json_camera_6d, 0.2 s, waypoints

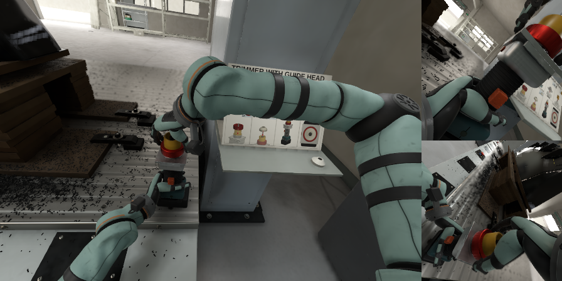R -92 10 401, 0 60 80, -94 -28 20, 62, tips 13 2 105, 18 77 105, 3 77 106. L -81 108 490, 92 -14 38, 38 58 -72, 21, tips 10 -11 107, 21 -48 99, 4 -41 99. Base. Head -24 20. Camera 483, 12 -80 -59
{"right": {"position": [-0.092, 0.010, 0.401], "rotation": [-0.344, 0.754, -0.560, -0.939, -0.278, 0.202], "gripper": 0.062, "thumb": [0.013, 0.002, 0.105], "index": [0.018, 0.077, 0.105], "middle": [0.003, 0.077, 0.106]}, "left": {"position": [-0.081, 0.108, 0.490], "rotation": [0.120, -0.803, -0.584, 0.385, 0.580, -0.718], "gripper": 0.021, "thumb": [0.010, -0.011, 0.107], "index": [0.021, -0.048, 0.099], "middle": [0.004, -0.041, 0.099]}, "base": [0.000, 0.000, 0.000], "head": [-0.419, 0.349]}

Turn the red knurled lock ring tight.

{"right": {"position": [-0.092, 0.010, 0.402], "rotation": [0.100, 0.816, -0.569, -0.983, -0.008, -0.183], "gripper": 0.062, "thumb": [0.013, 0.002, 0.105], "index": [0.018, 0.077, 0.105], "middle": [0.003, 0.077, 0.106]}, "left": {"position": [-0.081, 0.108, 0.490], "rotation": [0.122, -0.799, -0.589, 0.383, 0.585, -0.714], "gripper": 0.006, "thumb": [0.011, -0.029, 0.106], "index": [0.017, -0.035, 0.094], "middle": [0.004, -0.032, 0.092]}, "base": [0.000, 0.000, 0.000], "head": [-0.419, 0.350]}
